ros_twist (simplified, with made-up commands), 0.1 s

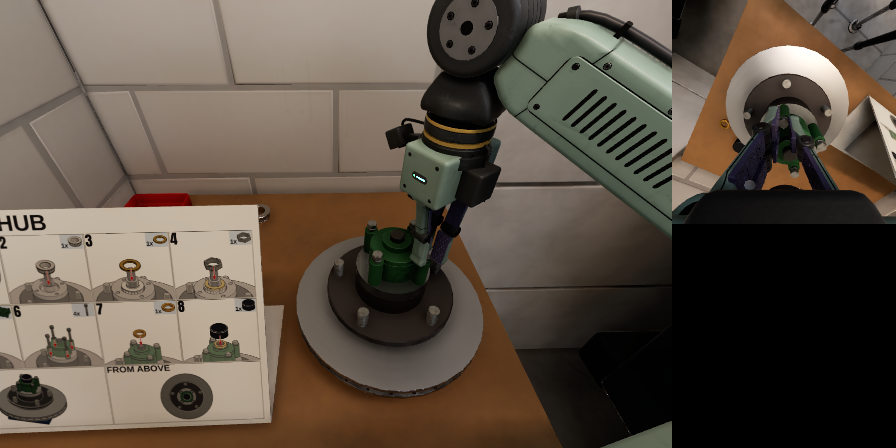R 533 -91 207, 0 0 -100, -63 78 0, 11. Base. Camera 240 6 490, 76 5 -64, 7 -100 0

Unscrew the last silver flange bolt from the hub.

twist: {linear: {x: -0.005, y: 0.000, z: 0.000}, angular: {x: 0.00, y: 0.00, z: -0.98}}
gripper: {position: 0.007}
cmd_vel: {linear: {x: 0.000, y: 0.000}, angular: {z: 0.00}}
